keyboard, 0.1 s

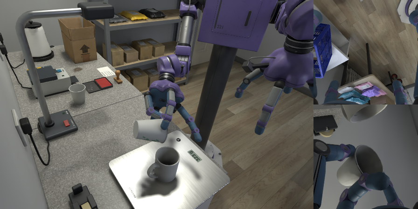R 40 432 456, -12 33 -94, 31 -88 -35, 63, tips 0 -40 178, 139 0 161, 0 43 180, 26 0 113. L 372 331 471, 16 99 5, -73 8 68, 195, tips 0 110 179, 110 0 179, 0 -110 179, -110 0 179. Camera 642, 5 60 80, 100 -8 0

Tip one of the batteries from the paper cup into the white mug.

R> a6 r2 w7 i1 e2 l5 x15
